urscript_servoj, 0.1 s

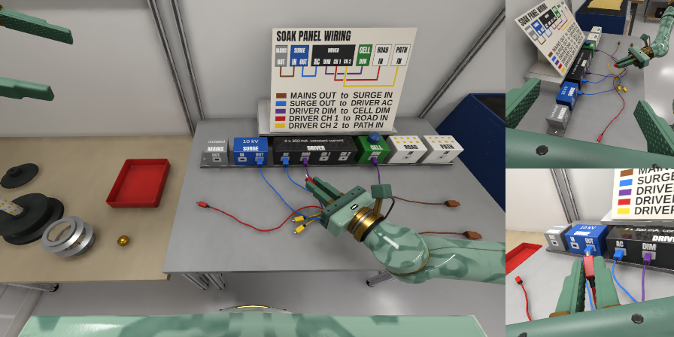R joints 48 67 -96 137 -36 -52 -64, 392 -149 156, 82 53 -21, 54 -84 0, 12. L joints 47 72 -12 106 -73 90 -84, 421 287 432, 23 -89 -39, -96 -16 -22, 110. Torso joints 394. Base. Head 0 52. Camera 122 0 564, 62 0 -79, 0 -100 0
servoj([0.8436, 1.1713, -1.6712, 2.3860, -0.6291, -0.9088, -1.1131]) # right
rq_move(227) # right
servoj([0.8125, 1.2651, -0.2150, 1.8422, -1.2673, 1.5710, -1.4674]) # left
rq_move(0) # left
set_torso([0.394])
set_base([0.000, 0.000, 0.0000])
set_head([-0.0008, 0.9077])

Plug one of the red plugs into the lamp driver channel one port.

servoj([0.8411, 1.0955, -1.6299, 2.2976, -0.3397, -1.1278, -1.1260]) # right
rq_move(255) # right
servoj([0.8143, 1.2641, -0.2169, 1.8409, -1.2688, 1.5720, -1.4677]) # left
